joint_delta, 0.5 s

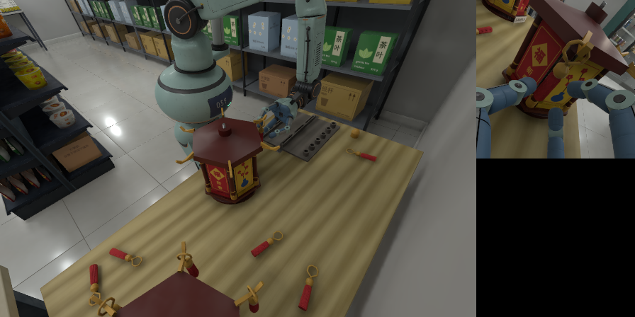R joints -19 64 107 119 -82 83, 355 -97 131, -15 -97 -19, -99 14 6, 35, tips 0 -32 146, 20 11 147, -19 11 146. Torso joints 318. Base. Camera 649 -595 562, -47 55 -69, 81 58 -8

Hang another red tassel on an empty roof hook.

R494463486501519460498t500507500i502501500m497501500 B500500500
